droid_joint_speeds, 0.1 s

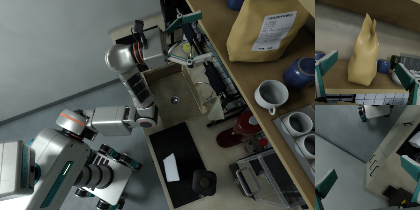R joints 149 23 -106 70 -106 154 165, 440 -190 1484, 0 1 -100, 0 100 1, 144. L joints 100 23 9 93 136 110 -51, 526 625 1749, 84 52 18, 53 -85 -1, 132. Torso joints 375. Camera 603 249 2186, -24 29 -93, 90 42 -10

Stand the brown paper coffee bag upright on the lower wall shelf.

[0.00, 0.00, 0.00, 0.00, 0.00, 0.00, 0.00, 0.00, 0.00, 0.00, 0.00, 0.00, 0.00, 0.00, 0.00, 0.08, 0.000]
